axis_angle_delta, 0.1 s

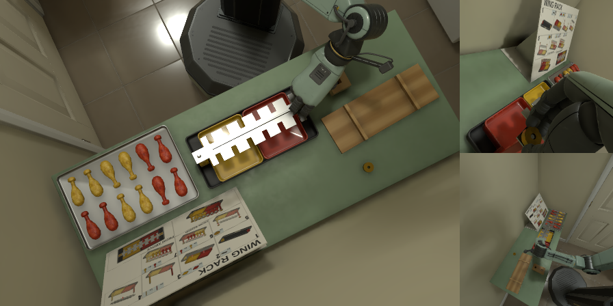R 418 301 1014, 0 0 -100, 90 -44 0, 22, tips 19 35 149, 31 77 150, 8 76 150, -14 51 68. Base. Camera 720 199 2028, -11 -5 -99, -31 95 -1

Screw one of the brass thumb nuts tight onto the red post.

position: 0.0 0.0 0.0; rotation: 0.00 0.00 1.00 12.0; gripper: 2.3; thumb: 0.0 0.0 0.0; index: 0.0 0.1 0.0; middle: 0.0 0.1 0.0; ring: 0.0 -0.1 0.1
base: 0.0 0.0 0.0
